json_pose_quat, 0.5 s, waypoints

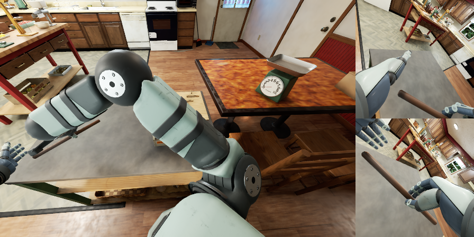R 618 -13 217, 17 -1 -99, 98 -10 17, 10, tips 14 28 105, 21 51 106, 6 51 105, -8 35 49. L 666 100 231, 33 -91 -23, -82 -40 41, 23, tips 47 -87 63, 22 -118 85, 3 -129 85, -15 -122 82. Base. Head -50 48. Camera 105 -59 639, 43 -51 -74, -77 -64 0
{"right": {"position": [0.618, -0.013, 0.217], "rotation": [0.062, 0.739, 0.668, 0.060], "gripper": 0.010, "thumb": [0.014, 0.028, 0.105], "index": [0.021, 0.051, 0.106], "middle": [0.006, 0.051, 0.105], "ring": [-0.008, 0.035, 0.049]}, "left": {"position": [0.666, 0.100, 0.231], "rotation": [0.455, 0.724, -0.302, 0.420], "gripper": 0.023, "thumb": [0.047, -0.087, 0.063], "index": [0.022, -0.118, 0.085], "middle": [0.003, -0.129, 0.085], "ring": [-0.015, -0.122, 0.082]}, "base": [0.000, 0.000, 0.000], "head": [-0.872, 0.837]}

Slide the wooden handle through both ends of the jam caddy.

{"right": {"position": [0.618, -0.012, 0.217], "gripper": 0.000, "thumb": [0.015, 0.034, 0.103], "index": [0.020, 0.047, 0.105], "middle": [0.005, 0.049, 0.104]}, "left": {"position": [0.666, 0.101, 0.230], "gripper": 0.024, "index": [0.022, -0.120, 0.081]}, "base": [0.026, 0.085, -0.298]}
